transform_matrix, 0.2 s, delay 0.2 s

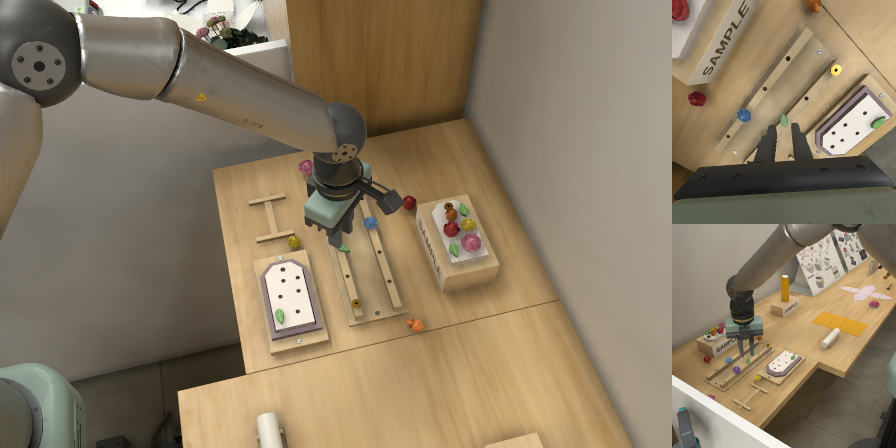R 249 -513 865, 0 1 -100, -70 71 0, 20. Camera -297 -404 1684, 56 -11 -82, -23 -97 -4
matrix: -0.709 -0.705 -0.001 0.249 -0.705 0.709 0.005 -0.513 -0.003 0.005 -1.000 0.865; gripper: 0.020

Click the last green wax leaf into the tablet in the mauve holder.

matrix: -0.703 -0.711 0.004 0.248 -0.711 0.703 -0.002 -0.514 -0.001 -0.004 -1.000 0.853
